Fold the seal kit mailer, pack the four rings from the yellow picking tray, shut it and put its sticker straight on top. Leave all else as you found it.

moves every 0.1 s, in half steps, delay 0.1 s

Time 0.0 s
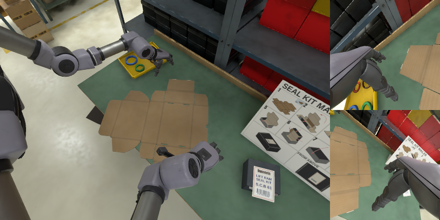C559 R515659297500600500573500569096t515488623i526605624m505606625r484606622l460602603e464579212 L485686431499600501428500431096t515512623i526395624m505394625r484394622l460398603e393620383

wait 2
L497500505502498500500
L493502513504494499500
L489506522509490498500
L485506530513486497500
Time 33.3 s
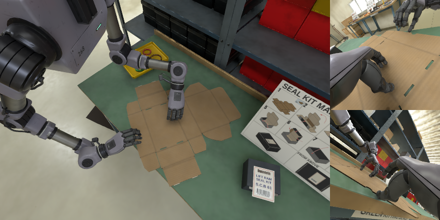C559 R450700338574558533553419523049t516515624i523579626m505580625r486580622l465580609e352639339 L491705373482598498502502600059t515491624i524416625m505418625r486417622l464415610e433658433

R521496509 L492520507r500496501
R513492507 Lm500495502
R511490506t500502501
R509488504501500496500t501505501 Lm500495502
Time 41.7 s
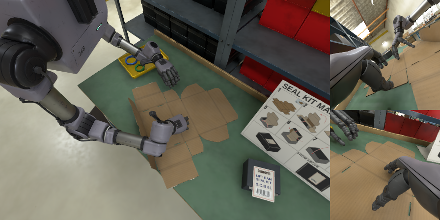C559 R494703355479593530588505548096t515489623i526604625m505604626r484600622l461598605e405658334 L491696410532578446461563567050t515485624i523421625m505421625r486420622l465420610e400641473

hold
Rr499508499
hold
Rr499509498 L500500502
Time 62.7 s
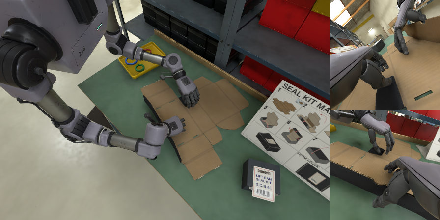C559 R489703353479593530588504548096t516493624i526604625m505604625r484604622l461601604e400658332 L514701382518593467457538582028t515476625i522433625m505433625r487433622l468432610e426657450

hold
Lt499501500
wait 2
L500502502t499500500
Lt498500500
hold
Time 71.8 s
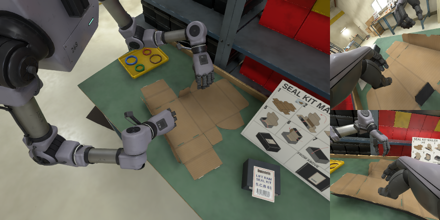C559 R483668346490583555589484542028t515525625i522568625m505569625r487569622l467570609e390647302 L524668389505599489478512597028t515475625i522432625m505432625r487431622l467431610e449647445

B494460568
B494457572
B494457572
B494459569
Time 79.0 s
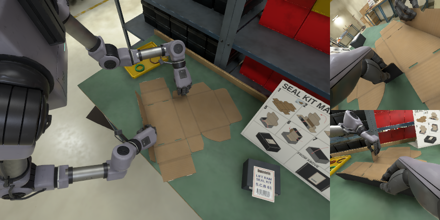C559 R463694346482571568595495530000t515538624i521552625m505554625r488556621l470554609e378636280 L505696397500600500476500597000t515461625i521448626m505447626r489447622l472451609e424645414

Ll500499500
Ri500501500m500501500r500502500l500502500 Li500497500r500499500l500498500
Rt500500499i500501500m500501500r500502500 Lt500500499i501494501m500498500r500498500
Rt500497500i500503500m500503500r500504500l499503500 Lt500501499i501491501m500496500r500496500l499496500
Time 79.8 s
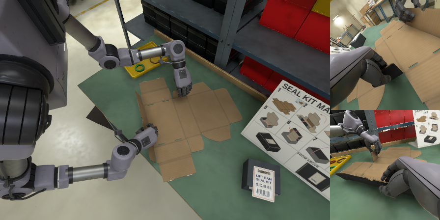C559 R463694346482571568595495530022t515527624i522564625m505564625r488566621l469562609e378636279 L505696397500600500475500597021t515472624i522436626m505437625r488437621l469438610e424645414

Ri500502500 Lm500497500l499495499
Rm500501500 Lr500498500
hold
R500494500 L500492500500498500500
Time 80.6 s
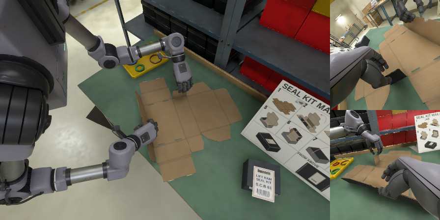C559 R464682346480573565593493536028t515525624i522568625m505568625r487569621l467569609e379636275 L504682397501600499471502596028t515474625i522432625m505432625r487432622l467431609e422646415

R523478505491472486500t500489500i501511500m500511500r499511500l498510500 L450462495496484499500t500510500i501490500m500490500r499489500l498490500
R525490505489470485500l498508500 L440484491494482499500t500511500i501489500m500489500r499489500l498490500
R525498505489468485500 L435498490492484498500t500512500i501489500m500488500r499489500l498492500
R525502505489468485500 L434500492494484499500t500510500i501491500m500491500r499491500l499493501
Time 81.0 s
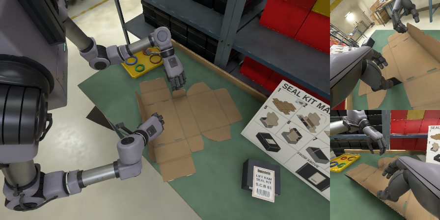C559 R468679347476580555583488554048t515515624i523579625m505579625r486579621l465579609e387640273 L493677395503600496460505592049t515485625i523421625m505421625r486420622l465420609e412648416

R527502506489470483500 L436500492495482497500m500494500
R527502506489470483500 L434500492495482497500
R525502505489470485500 L434500492494484499500l500498499
R527502506487468483500 L434498492493484496500
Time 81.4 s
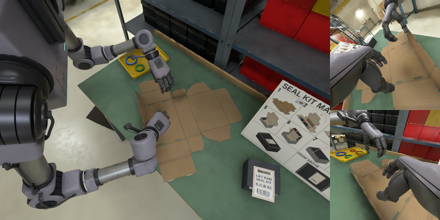C559 R474680348474587541564484575050t515514624i523579625m505579625r486580621l465580609e402646275 L477676393506599492448510585065t515493625i524414625m505413625r486413622l464415610e388648419

R527502506487468483500 L434498492493484496500
R527502506489470485500 L432500492494482499500l500499500
R525504505489470485500 L437500491495484497500
R525502505487470483500 L437500491495484497500
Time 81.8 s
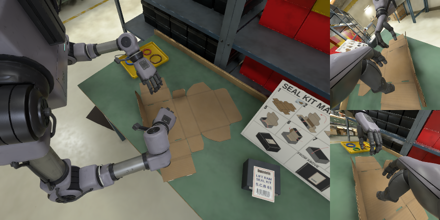C559 R481681348477594527543484589050t515514624i523579625m505579625r486580621l465580609e413649279 L463676391510599489438515577065t515493625i524414625m505413625r486413622l463412609e368642423

R525502505487470483500 L438504493495482497500
R525502505489470483500 L448510495495484497500
R525502505489470485500 L466528495496490499500
R525504505487468485500 L482542496498494500500
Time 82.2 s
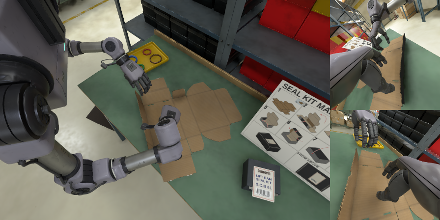C559 R486682349485598514519489597050t515514624i523579625m505579625r486580621l465580609e422651285 L452679390513598487430519569065t515493625i524414625m505413625r486413622l463413609e353634424

R523504505487470483500 L494530499
R522506505489470483500 L498510500
R522514505489472485500 L500500500500500500500
R522526503489474485500 L502500500
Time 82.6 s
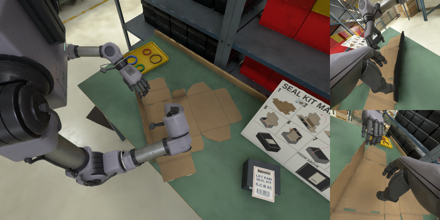C559 R492684350495600503495497600050t515514624i523579625m505579625r486580621l465580609e429651291 L451683390514598487429519568065t515493625i524414625m505413625r486413622l463413609e351634421

R512552503492482490500 L500500500
R503576503495490495500
R500578500498494498500
R500562498498496498500
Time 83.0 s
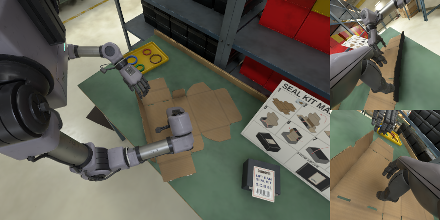C559 R493696350499600498486501599050t515514624i523579625m505579625r486580621l465580609e430651294 L451683390514598487429519568065t515493625i524414625m505413625r486413622l463413609e351634422

R500544498
R498534500
R497526497
R493524494
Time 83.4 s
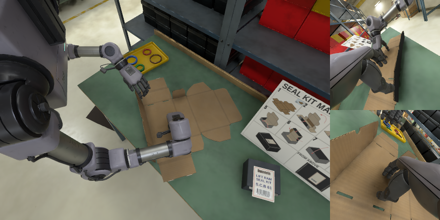C559 R493705350500600499484501599049t515514624i523579625m505579625r486580621l465580609e430651294 L451683390514598487429519568065t515493625i524414625m505413625r486413622l463413609e351634422

R493522492
Rm500501501
hold
Ri500501501
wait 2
Rt500500501m500502502
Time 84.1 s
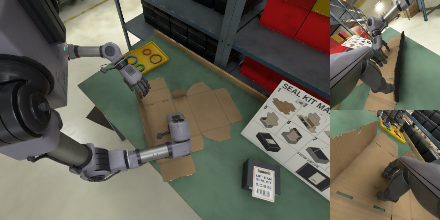C559 R493705350500600500484500599049t515515624i523579625m505579625r486580621l465580609e429651293 L452683390514598487429519568065t515493625i524414625m505413625r486413622l463413609e351634421

hold
Rt500499501i500501502
Ri500501501
Ri500501501
hold
L496514499
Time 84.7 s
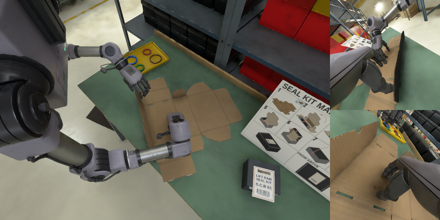C559 R493705350500600500484500599049t515515625i523579626m505579626r486580621l465580609e429651293 L452683390514598487429519568065t515493625i524414625m505413625r486413622l463413609e351634422

Rm500503501 L494540499
L495552497500502500500t500499500m500501500r500501500l500501500
Ri500502500 L497548497500510500500
Ri500502500 L502530500503520503500t501500500i500501500m500501500r500502500l500502500
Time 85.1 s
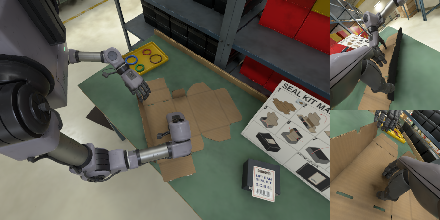C559 R493705350500600500484500599049t515515625i523579626m505579626r486580621l465580609e429651293 L451692389514598486431519570064t515493625i524414625m505414625r486414622l464414609e352636416

Rm500503500 L508512502507528506500t501494500i500505500m500502500
Rt500498499i500502500 L518500504510532508500t500499500i500501500m500501500
Rt500497499 L525496505512530509500
L528494504511532506500
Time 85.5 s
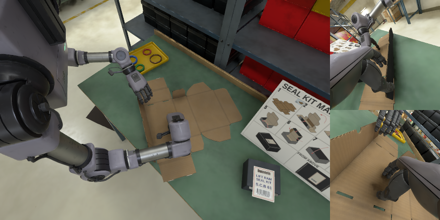C559 R493705350500600500484500599049t515515624i523579625m505579625r486580621l465580609e429651293 L454694390507599490446512583060t516491625i524416625m505415625r486415622l464415609e360640416

Rm500503501 L520496502505534505500
L516498501502536502500
L516500499498536500500
Rt500498501i500502501 L519502498498536500500i500501500r500501500l500501500
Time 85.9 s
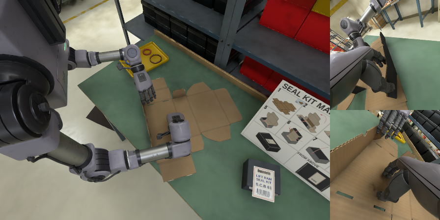C559 R493705350500600500484500599050t515514624i523579625m505579625r486580621l465580609e429651293 L459693390503600492472509596062t516492625i524415625m505415625r486415622l464415609e376647416

L521504498496536499500t499494500i500504500m500502500
L528506492496528501500t500479498i499511500m500506500r501506500l501505500
Rt500497501 L541510480495512503500t501465493i499518498m500510498l501505500
Rm500503502 L544514465495494505500t502463490i499518497m500510498
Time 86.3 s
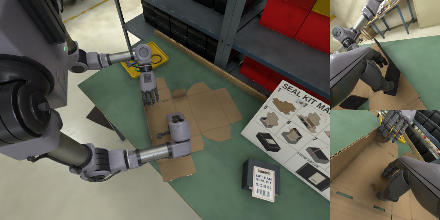C559 R493705350500600500484500599050t515514624i523579625m505579625r486580621l465580609e429651293 L466695388500599488490512599038t516476623i523425625m505420625r486419622l465419610e389650412

L531516451491482506500t502471490i499516497m500509498
L512514443488476508500t501487496i499512498m500512499r500504500l501504500
L492516441492474509500t498526508i501492503m500502502r501507500l501507500
Ri500503501 L479514444496476507500t498533509i501488503r501507500
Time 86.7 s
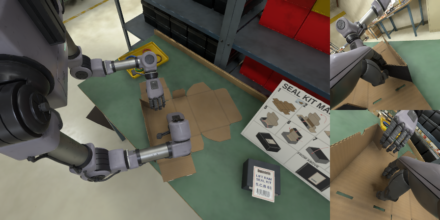C559 R493705350500600500484500599050t515514625i523578625m505579625r486580621l465580609e429651293 L469698377497598482474517595006t516456619i522439623m505432624r487424622l466424610e390651402

L471508455497482505500t498534507i501486503
Rm500503501 L473504474498488502500t499522502i500496501
L484502490t500512500i500501500
Rt499496500i500503500 Lt501504499
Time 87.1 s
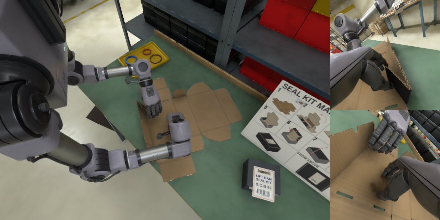C559 R493705350500600500484500599049t515515625i523579626m505580626r486580621l465580609e429651293 L465699370497598480465518592048t513491626i523427626m505429625r487428622l467427609e384650396

Lt502498500
Lt502494500
Ri500503500 Lt502492500
Lt502490500
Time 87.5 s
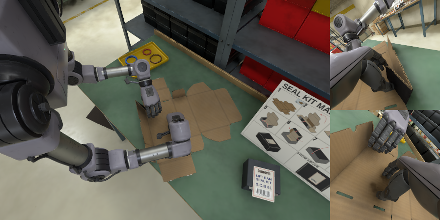C559 R493705350500600500484500599050t515515625i523579625m505580625r486580621l465580609e429651293 L465699370497598480465518592045t514489625i523429626m505429625r487428622l467427609e383650396

Rt499496499 Lt501490499
Lt501491499
Lt501492499
Rt500498500i500504501 Lt501494499
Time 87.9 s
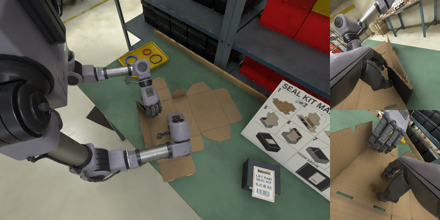C559 R493705350500600500484500599053t514512624i523579625m505580625r486580621l465580609e429651293 L465699370497598480465518592035t515479624i523429626m505429625r487428622l467427609e383650396

L497502497
Rt500500501
hold
Rt500500501 Lt500499500
